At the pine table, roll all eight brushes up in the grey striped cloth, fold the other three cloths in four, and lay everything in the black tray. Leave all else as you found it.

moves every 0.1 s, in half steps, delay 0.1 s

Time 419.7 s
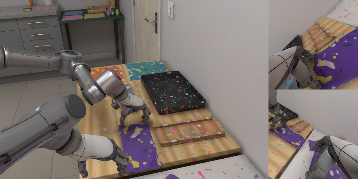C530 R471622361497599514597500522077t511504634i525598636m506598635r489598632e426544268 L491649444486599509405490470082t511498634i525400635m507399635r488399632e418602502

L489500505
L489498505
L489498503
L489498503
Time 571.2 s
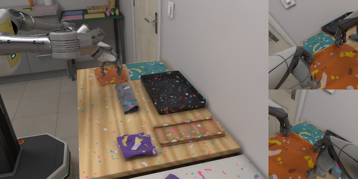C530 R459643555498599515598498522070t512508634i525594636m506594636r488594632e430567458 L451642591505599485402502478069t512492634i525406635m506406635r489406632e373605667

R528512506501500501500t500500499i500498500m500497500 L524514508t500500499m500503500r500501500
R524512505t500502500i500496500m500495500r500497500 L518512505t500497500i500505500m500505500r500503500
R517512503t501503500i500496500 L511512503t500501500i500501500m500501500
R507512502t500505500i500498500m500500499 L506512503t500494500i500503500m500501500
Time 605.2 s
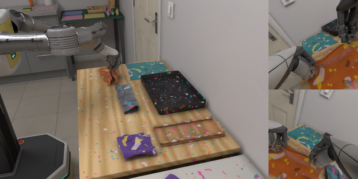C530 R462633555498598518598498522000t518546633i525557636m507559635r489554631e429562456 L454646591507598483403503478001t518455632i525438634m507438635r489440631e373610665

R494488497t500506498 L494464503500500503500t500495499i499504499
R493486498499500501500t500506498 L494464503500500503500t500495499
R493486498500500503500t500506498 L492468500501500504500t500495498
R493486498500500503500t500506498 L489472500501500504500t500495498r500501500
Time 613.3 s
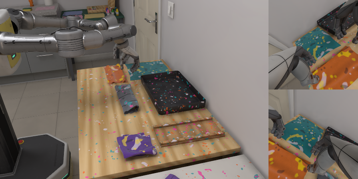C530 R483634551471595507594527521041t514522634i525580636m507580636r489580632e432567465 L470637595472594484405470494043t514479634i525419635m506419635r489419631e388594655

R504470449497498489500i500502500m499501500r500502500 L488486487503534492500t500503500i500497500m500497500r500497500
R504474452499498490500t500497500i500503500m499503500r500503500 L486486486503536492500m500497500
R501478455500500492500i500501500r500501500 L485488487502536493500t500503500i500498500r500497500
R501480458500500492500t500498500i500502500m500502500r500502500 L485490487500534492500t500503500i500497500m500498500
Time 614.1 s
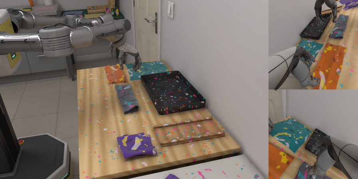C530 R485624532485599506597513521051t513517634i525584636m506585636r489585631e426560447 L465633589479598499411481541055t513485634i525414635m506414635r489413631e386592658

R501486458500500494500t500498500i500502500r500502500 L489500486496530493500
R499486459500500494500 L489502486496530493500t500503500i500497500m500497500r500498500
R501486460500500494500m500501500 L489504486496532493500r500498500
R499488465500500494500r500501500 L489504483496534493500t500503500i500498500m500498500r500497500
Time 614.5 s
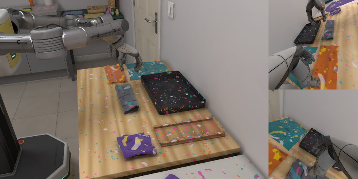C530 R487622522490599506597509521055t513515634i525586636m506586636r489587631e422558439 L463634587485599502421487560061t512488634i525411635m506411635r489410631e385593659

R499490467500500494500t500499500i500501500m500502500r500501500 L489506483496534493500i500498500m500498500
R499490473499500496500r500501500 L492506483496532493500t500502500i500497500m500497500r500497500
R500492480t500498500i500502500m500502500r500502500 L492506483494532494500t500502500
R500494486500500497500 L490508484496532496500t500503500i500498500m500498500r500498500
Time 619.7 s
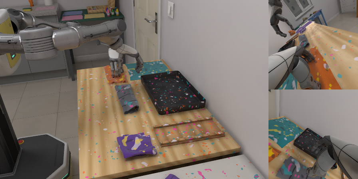C530 R487619513495600506598504521059t512513634i525589636m506589636r489589631e417556432 L460651575499600498479501598078t511496634i525402635m507401635r488402631e387603652

L497502506t501484500i499508500m500505500r500505500
L497502506t501485500i500508500m500507500r500504500
L497504506t500487499i500507500m500507500r500505500
L496504504t500491499i500506500m500507500r500507500
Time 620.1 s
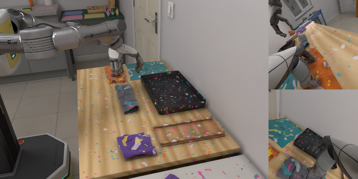C530 R487619514495600506598504521059t512513634i525589636m506589636r489589631e417556432 L460651576499600499479501598061t513486634i524410635m507406635r489408631e387603652

L496504504t500495499i500505500m500506500r500508500
L496502504t499498500i500503500r500505500
L497502506t499503500i500499500m500501500r500499500
L497502506t499506501i500497500r500496500
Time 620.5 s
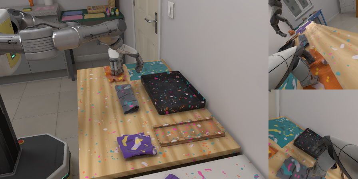C530 R487619513495600506598504521059t512513634i525589636m506589636r489589631e417556432 L460651577499600498479501598048t514479633i524416635m506413635r489416631e386603653

L496504507t499507501i500496500r500496500
Li501499500m500502501r500499500
L497502506
L497504506497500500500t500501500i500503500m500503500r500503500
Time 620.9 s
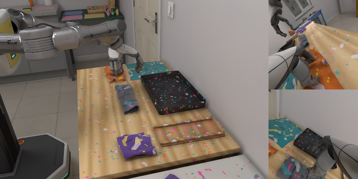C530 R487619513495600506598504521059t512513634i525589636m506589636r489589631e417556432 L460651577499600498479501598053t513482634i525413635m507412635r489413631e386603653

L496504507t500496500i500502500m500501500r500505500
L496504507t501491499i499504500m500502500r500505500
L496504504t501486498i499506499m500503499r500504500
L496504504t501485498i499508499m500504499r500503500
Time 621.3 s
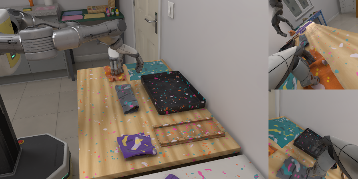C530 R487619514495600506598504521059t512513634i525589636m506589636r489589631e417556432 L460651578499600498479502598049t513481634i525416635m507414635r489417631e385603654

Lt501488498i500507499m500505499r500503500
L496502504t500492499i500506500m500505500r500504500
L496502504t500495499i500505500m500505500r500505500
L496502504t499495499i500505499m500504500r500505500
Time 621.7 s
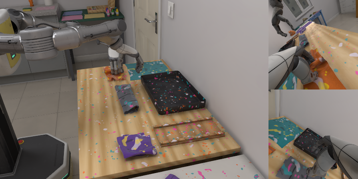C530 R487619514495600506598504521059t512513634i525589636m506589636r489589631e417556432 L460651579499600497479502598028t516466632i524424634m506419634r489421631e385604654

L496504507t499497500m500504500r500505500
Lt499498500i500503500m500503500
L497502506t499499500m500503500r500503500
L497504506t499497499i500503500m500503500
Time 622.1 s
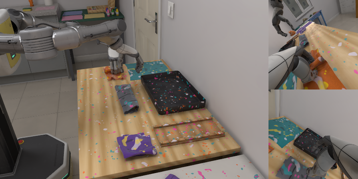C530 R487619513495600506598504521059t512513634i525589636m506589636r489589631e417556432 L459652580499600497479503598019t517462632i524428634m506424634r489427631e384604655

L496504507t499497499m500503500r500502500
L496504507t499496499i500504499m500503500r500502500
L496504507500500500500t499496499r500502500
Lt499496500i500503500m500502500r500502500
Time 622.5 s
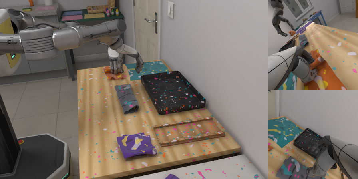C530 R487619513495600506598504521059t512513634i525589636m506589636r489589631e417556432 L459652580499600497479503598014t517460631i524431634m506427634r489429631e384604655

L496504507t499497500m500502500r500502500
Lt499498500i500502500
L496504507t499497499i500503499m500503500r500502500
Lt499497499r500502500
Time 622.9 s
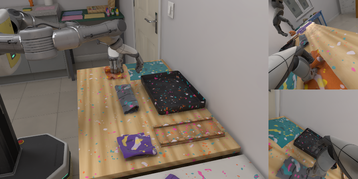C530 R487619513495600506598504521059t512513634i525589636m506589636r489589631e417556432 L459652581499600496479503598009t518456631i524433634m506429634r489431631e384604656

Lt499497500i500503500r500502500
Lt499498499
Lt499498499m500502500r500502500
Lt499498500i500502500r500502500
Lt499500501m500501501
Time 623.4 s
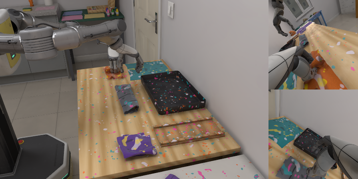C530 R487619513495600506598504521059t512513634i525589636m506589636r489589631e417556432 L459652582499600496479503598005t518455631i524435634m506432634r489434632e383604656

Lt499500501i500501500
Lt499501500r500502500
Lt499503501i500500501
Lt499503501
Lt499505502i500499501m500501501r500500499
L497504503t499507502r500499500
Lt499505502m500499501r500500499
Lt499500500i500501500m500499500r500502500
Lt500495498i500503499m500501499
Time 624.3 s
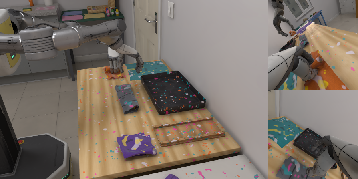C530 R487619513495600506598504521059t512513634i525589636m506589636r489589631e417556432 L459651582499600497479503598008t517459633i524436635m506433635r489436631e383604656

L497504500t500493498i500505499m500502499
Lt500494499
L497502500t500496499r500501500
Lt500495499m500502500
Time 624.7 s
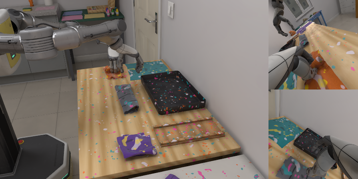C530 R487619514495600506598504521059t512513634i525589636m506589636r489589631e417556432 L459651582499600497479503598004t518456632i525438634m506434634r489437631e384604656

L496500501t500495498i499503499r500502500
Lt500495498
Lt500495499i499504499m500502500
Lt500495499
Lt500495499r500501500
Lt500494498i500505499m500502500r500502500
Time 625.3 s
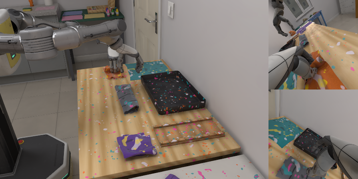C530 R487619514495600506598504521059t512513634i525589636m506589636r489589631e417556432 L459651582499600497479503598002t518455633i524438635m506435635r489439631e383604656

Lt500494498
Lt500494498m500503499
Lt500493498i499506498r500502500
L499500501t500493498
L499494501t500493497
L497486503t500493497
L497476503501500501500t500493497
L497468503t500493498
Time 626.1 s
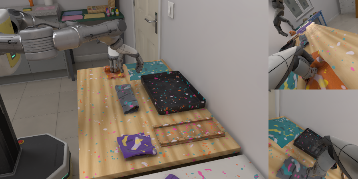C530 R488619514495600506598504521059t512513634i525589636m506589636r489589631e417556432 L459650582499600497479503598001t518455633i525438635m507436634r489441632e384603657

L497464503503498500500t500493498
L496464504503498500500t500493498
L497464506503500500500t500493497
L496466507504502502500t500493497
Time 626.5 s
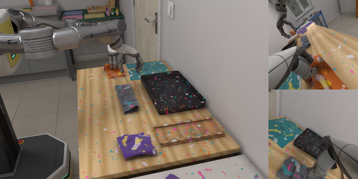C530 R487619514495600506598504521059t512513634i525589636m506589636r489589631e417556432 L459643583498600499478501597001t518455633i525438635m507436634r489441632e384599658

L496466510504500502500t500493497
L495466513504500502500t500493498
L495464518506500503500t500493498
L495462521507500502500t500493498
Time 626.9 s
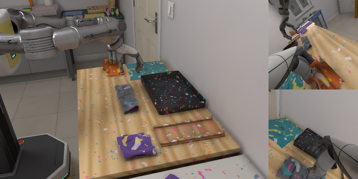C530 R487619514495600506598504521059t512513634i525589636m506589636r489589631e417556432 L458637585498600501478498598001t518455633i525438635m507436634r489441632e385595659

L494462522507500502500t500493497
L492466521507500502500t500493497
L492470521507500502500t500493497
L494474517506500500500t500493498
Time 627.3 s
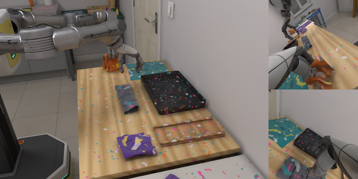C530 R487619514495600506598504521059t512513634i525589636m506589636r489589631e417556432 L457629589496600506478493597001t518455633i525438635m507436634r489441632e385589660

L495482513504500502500t500493498
L497490508t500493498
R497498500 Lt500493497
Lt500493497
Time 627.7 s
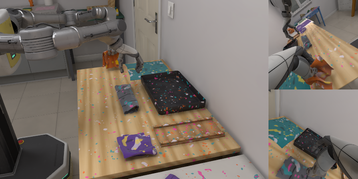C530 R487619514495600506598504521059t512513634i525589636m506589636r489589631e417556432 L457626592495599509478490597001t518455633i525438635m507436634r489441632e385586661

L497498500t500493497
Lt500493498
Lt500493498
Lt500493498
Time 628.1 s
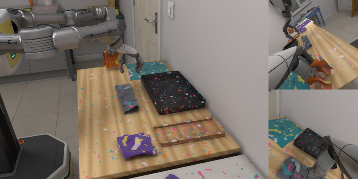C530 R487619514495600506598504521059t512513634i525589636m506589636r489589631e417556432 L457625592495599510478490597001t518455633i525439635m507436634r489441632e385586661

Lt500493497
Lt500493497
Lt500493497
Lt500493498
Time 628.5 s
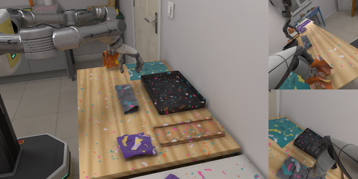C530 R487619514495600506598504521059t512513634i525589636m506589636r489589631e417556432 L457625592495599510478490597001t518455633i525439635m507436634r489441632e385586661

Lt500493498
Lt500493498
Lt500493497
Lt500493497
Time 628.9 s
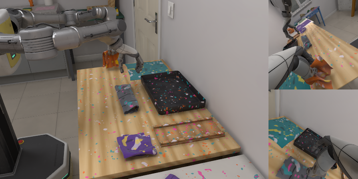C530 R487619514495600506598504521059t512513634i525589636m506589636r489589631e417556432 L457625592495599510478490597001t518455633i525439635m507436634r489441632e385586661

Lt500493497
Lt500493498
Lt500493498
Lt500493498
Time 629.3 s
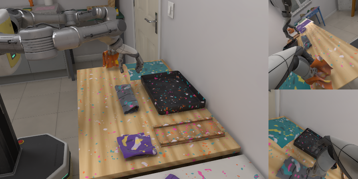C530 R487619514495600506598504521059t512513634i525589636m506589636r489589631e417556432 L457625592495599510478490597001t518455633i525439635m507437634r489441632e385586661

Lt500493497
Lt500493497
Lt500493497
Lt500493498
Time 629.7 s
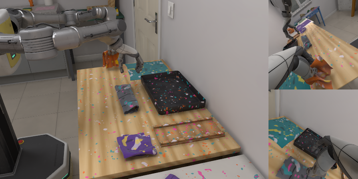C530 R487619514495600506598504521059t512513634i525589636m506589636r489589631e417556432 L457625592495599510478490597001t518455633i525439635m507437634r489441632e385586661

Lt500493498
Lt500493498
Lt500493497
Lt500493497
L499500499506500500500t500493497
L497502497511500500500t500493498
L497504494518500502500t500493498
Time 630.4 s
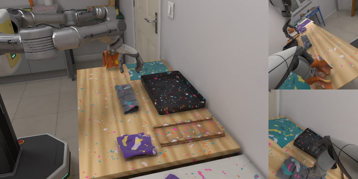C530 R487619514495600506598504521059t512513634i525589636m506589636r489589631e417556432 L457626592495599511478488597001t518455633i525439635m507437634r489441632e386586661

L499508493524500505500t500492498
L499512493527500505500t500492497
L499514493525500503500t500493497
L500514489520500503500t500493497
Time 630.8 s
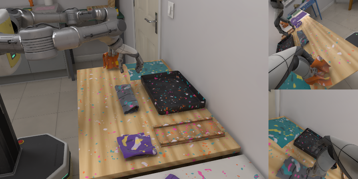C530 R487619513495600506598504521059t512513634i525589636m506589636r489589631e417556432 L457628592492596526479472594001t518455633i525438635m507437634r489441632e390583656

L500514483514500503500t500493497
L500516477510500502500t500493498
L503520472508500500500t500492498
L504522469508500500500t500492498
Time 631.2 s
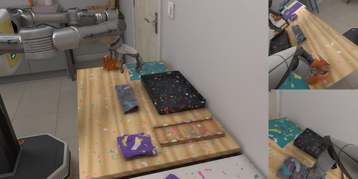C530 R487619513495600506598504521059t512513634i525589636m506589636r489589631e417556432 L457631589490592538480461590001t518455633i525439635m507437634r489441632e394582650

L504522466508502500500t500492497
L505522468508500500500t500492497e521500461
L505522468507500502500t500492497
L505524465507500502500t500492497
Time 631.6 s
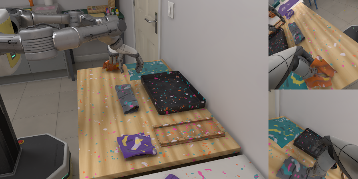C530 R487619513495600506598504521059t512513634i525589636m506589636r489589631e417556432 L459636582489589543480455587001t518455633i525438635m507437634r489441632e399583643

L505524465507500502500t500493497
L505522468506500500500t500492497
L503520472t500492497
L503518475501500499500t500492497
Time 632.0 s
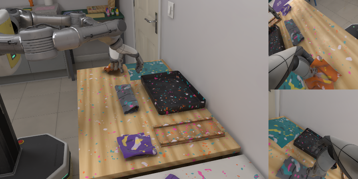C530 R487619513495600506598504521059t512513634i525589636m506589636r489589631e417556432 L460641575487587548481450585001t518455633i525439635m507437634r489441632e402584634

L503516477t500492497
L500514477t500492497
L500512480t500492497
L500510486t500492497
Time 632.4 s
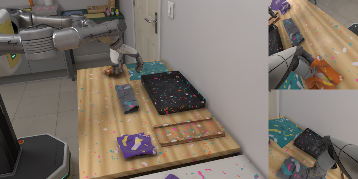C530 R487619513495600506598504521059t512513634i525589636m506589636r489589631e417556432 L462645569487586549481450584001t518455633i525438635m507437634r489441632e404586628

L500506492t500492497
L499502496t500492497
Lt500492497
L497498500t500492497
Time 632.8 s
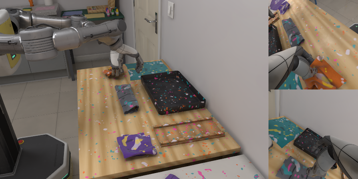C530 R487619513495600506598504521059t512513634i525589636m506589636r489589631e417556432 L462647567488586549481450584001t518455633i525438635m507437634r489441632e405587626

Lt500492497
Lt500492497
Lt500495499i499505499m500502500
Lt499501500i500501499m500501500r500497500
L499498499t499508501i500497500m500498501r500493500
L499496496t499506501i500499500m500500501r500496500
L499496496t499509501i500495501m500497501r500495500
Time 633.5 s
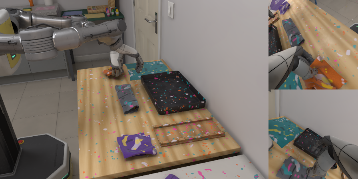C530 R487619513495600506598504521059t512513634i525589636m506589636r489589631e417556432 L462647566488587549481450584006t517459634i525437635m507436635r489437632e405587626

L499496496t499503500i500498500m500499500r500499500
L499496496t499505500i500495500m500496500r500495500
L499494493500502500500t500501500i500499500m500500499r500499500
L499494493t499503500i500497500m500497500r500496500
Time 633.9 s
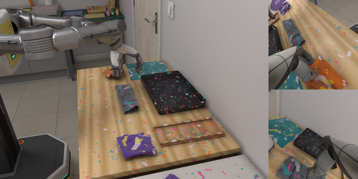C530 R487619513495600506598504521059t512513634i525589636m506589636r489589631e417556432 L463647565488587549481450584016t516466634i525433635m507433636r489433632e405587624

L499494493t500501500i500499500m500499500r500499500
L500494492t499504500i500496500m500495500r500496500
L500494492t500501500i500499500m500499500r500499500
L499492490499500501500t499504500i500496500m500496500r500496500
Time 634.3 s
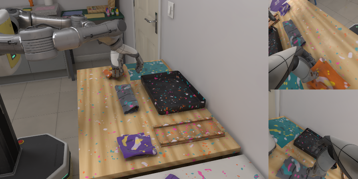C530 R487619513495600506598504521059t512513634i525589636m506589636r489589631e417556432 L463646563488586549482450584022t515469634i525430635m507430635r489430632e406587622

L499490490497500500500t500501500i500499500m500499500r500499500
L500486489t499504500i500496500m500496500r500496500
L500484486496500498500t500501500i500499500m500499500r500499500
L500482486494500500500t499504500i500496500m500496500r500496500
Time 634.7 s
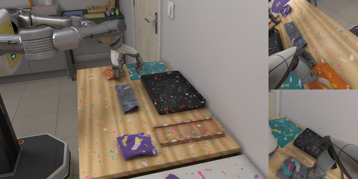C530 R487619513495600506598504521059t512513634i525589636m506589636r489589631e417556432 L464644560488587548482451585027t515471634i525428635m507428635r489427632e406586621

L500482486494500500500t500501500i500499500m500499500r500499500
L500480489494500497500t499504500i500496500m500496500r500496500
L500480492493500498500t500501500i500499500m500499500r500499500
L499476496490500498500t499504500i500496500m500496500r500496500
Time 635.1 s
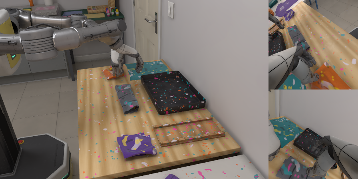C530 R487619513495600506598504521059t512513634i525589636m506589636r489589631e417556432 L464640557489589544481455587033t515474634i525425635m507424635r489424632e407585620

L497472497489500497500t500501500i500499500m500499500r500500499
L497466500486500497500t499504500i500496500m500496500r500496500
L497466500486500497500t500501500i500499500m500499500r500499500
L497470500486500497500t499504500i500497500m500496500r500496500
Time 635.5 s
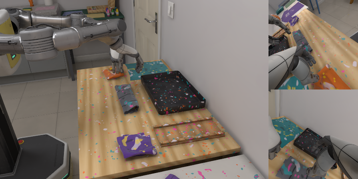C530 R487619513495600506598504521059t512513634i525589636m506589636r489589631e417556432 L465634556490593536481463591039t514477634i525421635m507421635r489421631e406584623

L499478501490498498500t499506500i500494500m500494500r500494500
L499486501494500500500t499509500i500491500m500491500r500491500
L499494501497500500500t498511500i500489500m500490500r500489500
Lt499508500
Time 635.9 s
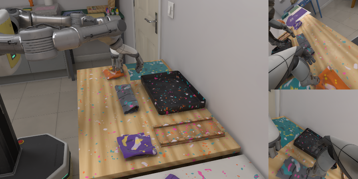C530 R487619513495600506598504521059t512513634i525589636m506589636r489589631e417556432 L465631555492595530480469593054t513484634i525414635m507414635r489414632e405584626

Li500496500r500496500
hold
B505500500
B514501501
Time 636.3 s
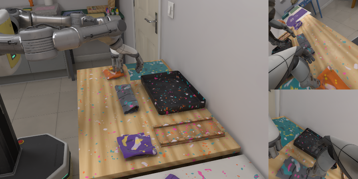C530 R487619513495600506598504521059t512513634i525589636m506589636r489589631e417556432 L465631556491595530480469593065t512490634i525408635m507409635r488408632e405584626

B525502502
B534502502
B541502502
L497498500 B544502503
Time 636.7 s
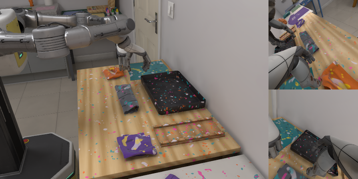C530 R499620517495600506598504522059t512513634i525589636m506589636r489589631e427556435 L476631560491595530479469593065t512490634i525408635m507409635r488408632e414584629

B542503503
B537503502
B530502502
R493494501 B520501501
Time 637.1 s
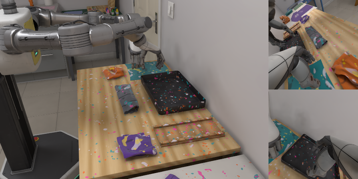C530 R515620523495600506597504523059t512513634i525589636m506589636r489589631e444556441 L492631565491595530479469593065t512490634i525408635m507409635r488408632e430584635

hold
hold
hold
hold
